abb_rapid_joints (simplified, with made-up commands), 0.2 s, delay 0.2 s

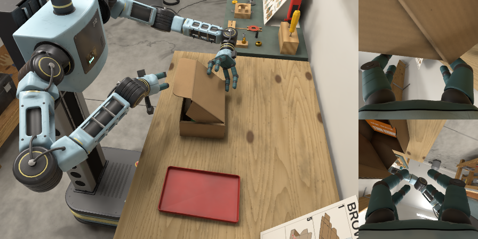R joints 40 68 -49 140 -82 43 40, 339 -30 1024, 9 86 -50, -95 -8 -31, 35, tips 19 -26 131, 19 26 131, -19 26 131, -19 -26 131. L joints 53 32 -49 56 -49 78 50, 568 97 963, -4 -97 -23, 65 15 -75, 100, tips 18 58 131, 19 -58 131, -19 -58 131, -19 58 131. Torso joints 692. Base. Camera 575 -799 1675, -14 67 -73, 98 18 -2
T_ROB_R: MoveAbsJ [40.4,67.7,-49.5,140.4,-81.6,42.7,40.4], v10, fine, tool0;
T_ROB_R: g_MoveTo 35.1;
T_ROB_R: Set_thumb [19.0,-25.6,131.2];
T_ROB_R: Set_index [18.6,25.8,131.0];
T_ROB_R: Set_middle [-18.6,25.6,131.3];
T_ROB_R: Set_ring [-18.6,-25.6,131.2];
T_ROB_L: MoveAbsJ [52.6,31.7,-48.7,56.1,-48.8,78.4,49.6], v10, fine, tool0;
T_ROB_L: g_MoveTo 99.7;
T_ROB_L: Set_thumb [18.0,58.1,131.5];
T_ROB_L: Set_index [18.6,-57.8,131.1];
T_ROB_L: Set_middle [-18.6,-58.0,131.2];
T_ROB_L: Set_ring [-18.6,57.6,130.9];
Set_torso [691.7];
Set_base [0.0,0.0,0.0];

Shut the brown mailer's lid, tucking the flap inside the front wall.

T_ROB_R: MoveAbsJ [72.1,23.4,-66.1,120.8,-97.1,81.8,90.6], v1000, fine, tool0;
T_ROB_R: g_MoveTo 34.9;
T_ROB_R: Set_index [18.6,26.0,131.3];
T_ROB_R: Set_middle [-18.6,24.9,131.3];
T_ROB_R: Set_ring [-18.6,-26.0,131.4];
T_ROB_L: MoveAbsJ [52.4,32.0,-48.7,56.6,-48.7,78.2,49.7], v10, fine, tool0;
T_ROB_L: g_MoveTo 99.0;
T_ROB_L: Set_thumb [18.4,57.7,131.1];
T_ROB_L: Set_index [18.6,-58.0,130.8];
T_ROB_L: Set_middle [-18.6,-58.4,131.3];
T_ROB_L: Set_ring [-18.6,57.9,130.7];
Set_base [0.1,0.0,0.0];
